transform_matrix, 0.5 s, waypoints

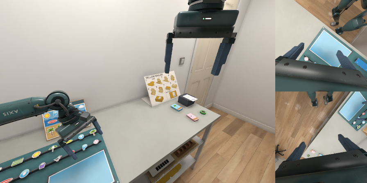R 408 -85 504, 0 0 -100, 0 100 0, 110. L 375 257 194, -3 -33 -94, -90 42 -12, 110. Base. Head 8 26. Camera 120 14 572, 89 13 -44, 15 -99 0
right matrix: -1.000 0.001 0.000 0.408 0.001 1.000 0.000 -0.085 0.000 0.000 -1.000 0.504; gripper: 0.110
left matrix: -0.431 -0.902 -0.031 0.375 -0.846 0.417 -0.332 0.257 0.313 -0.117 -0.943 0.194; gripper: 0.110
base: 0.000 0.000 0.000
head: 0.147 0.459

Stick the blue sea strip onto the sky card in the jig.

right matrix: -1.000 0.000 0.000 0.407 0.000 1.000 0.000 -0.085 0.000 0.000 -1.000 0.504
left matrix: 0.110 -0.994 0.021 0.315 -0.953 -0.112 -0.281 0.319 0.281 0.011 -0.960 0.114
